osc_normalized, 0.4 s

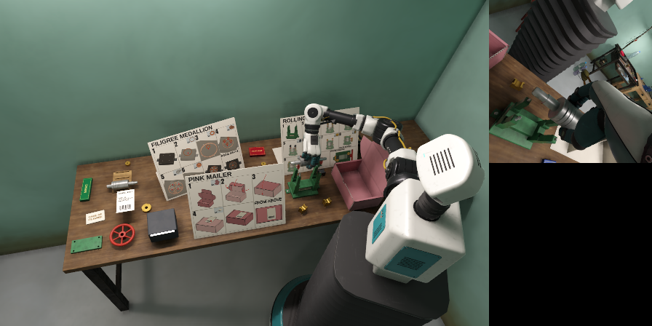R 310 -399 226, 14 8 -99, -46 89 1, 32, tips 15 23 124, 24 70 125, 6 71 126, -10 43 56, -22 42 51. Base. Camera 339 565 1319, 17 -61 -77, -95 -31 3

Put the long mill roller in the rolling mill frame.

[-0.064, -0.047, -0.149, -0.013, -0.007, 0.048, 0.63, 0.000, 0.000, 0.000, 0.000, 0.000, 0.000, 0.000, 0.000, 0.000, 0.000, 0.000, 0.000, 0.000, 0.000, 0.000, 0.000, 0.000, 0.000]
